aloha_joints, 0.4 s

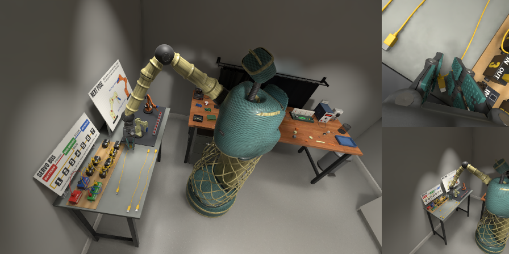R joints 129 17 -3 102 32 -30 62, 752 -296 39, 11 38 -92, 96 -27 0, 21. Torso joints 705. Base. Camera 934 575 1140, -45 -56 -70, -86 50 15
[2.260, 0.303, -0.053, 1.778, 0.553, -0.517, 1.085, 0.19, 0.705, 0.000, 0.000, 0.000]

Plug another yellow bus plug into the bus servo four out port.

[2.347, 0.274, -0.085, 1.800, 0.546, -0.579, 1.120, 0.19, 0.706, 0.000, 0.000, 0.000]
